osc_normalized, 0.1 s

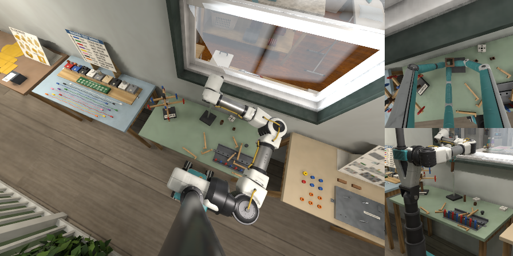R 631 116 399, 43 6 -90, -64 -68 -36, 12, tips 0 -15 199, 18 10 199, -2 1 198. Base. Camera 38 19 1180, 35 15 -92, 39 -92 0

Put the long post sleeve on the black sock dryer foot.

[-0.003, 0.002, -0.032, 0.000, 0.000, 0.000, 1.00, 0.006, 0.000, -0.006, -0.007, -0.004, -0.007, -0.007, 0.001, 0.000, 0.000, 0.000, 0.000]
